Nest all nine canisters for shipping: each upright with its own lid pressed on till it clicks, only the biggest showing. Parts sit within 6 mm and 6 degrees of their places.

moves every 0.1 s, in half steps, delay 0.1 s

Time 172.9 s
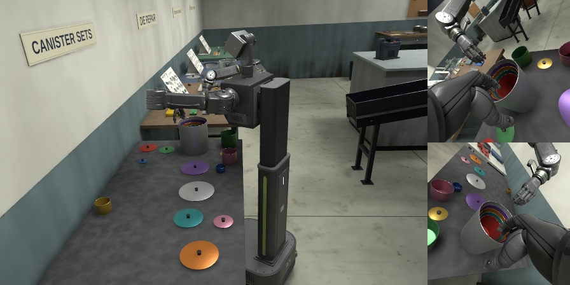C525 R475664749499600502444501417062t513502604i517576606m503577605r489577602l477578591e559610776 L438664696499600502442501418062t513498604i518424606m503423605r490423602l477422590e426605605

L501498496
R499498496
hold
hold
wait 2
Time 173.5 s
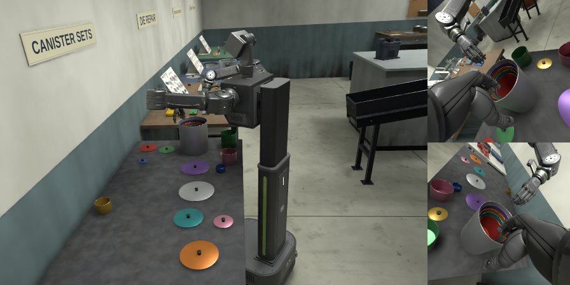C525 R475664749499600502444501417062t513502604i517576606m503577605r489577602l477578591e559610776 L438664695499600502442502418062t513498604i518424606m503423605r490423602l477422590e426605604

Ri500501500
Rt500497500i501504500m500502500r500494499l500499500
Rt500493500i502508500m501506501r500479493l502484502
Rt500489499i502511499m502510500r501462475l505463492
Rt500490499m502510500r502464459l506457470
Ri501504499r502479463l503473459
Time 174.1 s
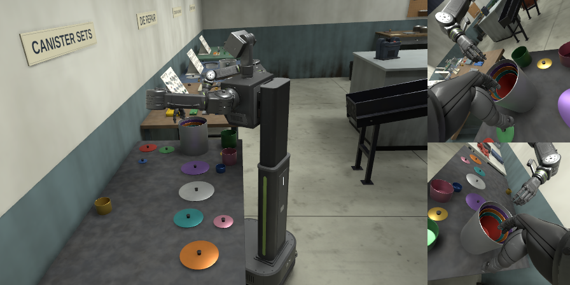C525 R475664749499600502444501417076t513495604i519585605m504582606r490554594l479559593e559610776 L438664696499600502442501418062t513498604i518424606m503423605r490423602l477422590e426605604

Rm500504500r501494481
Rr500500493l499502487
Rm500501500r500501497l500500498
Rl500500498 Li500498500
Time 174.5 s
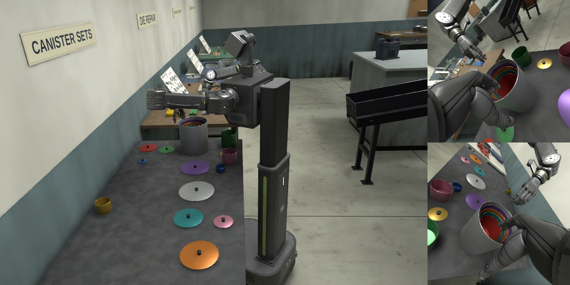C525 R475664749499600502444501417080t513489603i520589604m505590605r491534558l482533552e559610776 L438664696499600502442501418062t513498604i518424606m503423605r490423602l477422590e426605604

Rr500500498 Lt500503500i500495500m501498500r500506500
Lt500507500i501491500m501494501r500526492l502515503
Lt500511500i502490499m502490501r501541472l505537494
Lt500510499i502492498m502490500r502535458l506545473
Li501496499l503529459
